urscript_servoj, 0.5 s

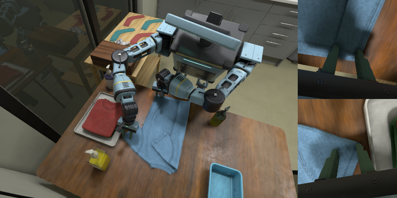R joints 121 34 -101 79 -103 63 -138, 676 -214 17, 34 4 -94, 13 -99 0, 34. L joints 117 -14 -97 95 83 -84 117, 320 -156 16, 0 -1 -100, 13 -99 1, 32. Torso joints 309. Base. Camera 924 11 871, -53 -22 -82, -43 90 4
servoj([2.1147, 0.5932, -1.7571, 1.3763, -1.8014, 1.0962, -2.4033]) # right
rq_move(176) # right
servoj([2.0491, -0.2416, -1.7007, 1.6575, 1.4561, -1.4692, 2.0398]) # left
rq_move(181) # left
set_torso([0.309])
set_base([0.000, 0.000, 0.0000])

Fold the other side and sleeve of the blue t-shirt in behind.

servoj([2.1106, 0.5770, -1.7580, 1.3746, -1.8045, 1.0996, -2.3884]) # right
rq_move(222) # right
servoj([2.0434, -0.2154, -1.7014, 1.6871, 1.4540, -1.4633, 2.0432]) # left
rq_move(228) # left
